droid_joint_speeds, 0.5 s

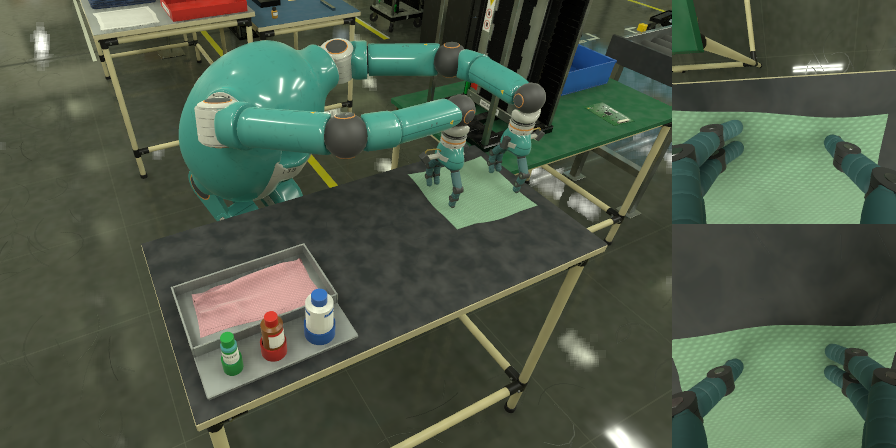R joints 131 22 -85 64 103 -86 -78, 541 103 26, -2 0 -100, -84 54 1, 80, tips 0 -49 146, 12 48 147, -12 48 147. L joints 115 60 -74 65 -86 93 -2, 651 263 26, -1 1 -100, 84 -54 -1, 80, tips 0 49 146, 12 -48 147, -12 -48 147. Torso joints 321. Base. Camera 918 -895 798, -44 61 -66, 81 59 1

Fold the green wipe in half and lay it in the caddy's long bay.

[-0.03, -0.01, -0.01, 0.01, -0.02, 0.02, 0.01, 0.36, 0.000, 0.000, 0.000, 0.000, 0.000, 0.000, 0.000, 0.000, 0.000, -0.02, 0.00, -0.01, 0.03, -0.02, -0.03, 0.02, 0.37, 0.000, 0.000, 0.000, 0.000, 0.000, 0.000, 0.000, 0.000, 0.000, 0.000, 0.000, 0.000, 0.000]
